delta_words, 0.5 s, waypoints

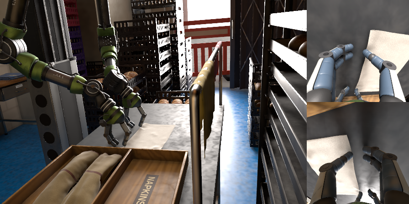R -173 449 959, 9 100 -3, -93 9 35, 22, tips 0 -20 145, 12 19 146, -12 19 146. L -118 447 1146, 8 100 -3, 97 -9 -24, 22, tips 0 20 146, 12 -19 146, -12 -19 146. Base. Camera 470, -2 29 96, 100 8 0

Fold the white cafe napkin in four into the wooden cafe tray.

R left 6 up 17 near 1 tipaway 1 tipleft 3 open 1t500500500i500500500m500500500 L left 6 up 17 away 3 tipaway 1 tipleft 3 open 1t500500500i500500500m500500500 B500500500
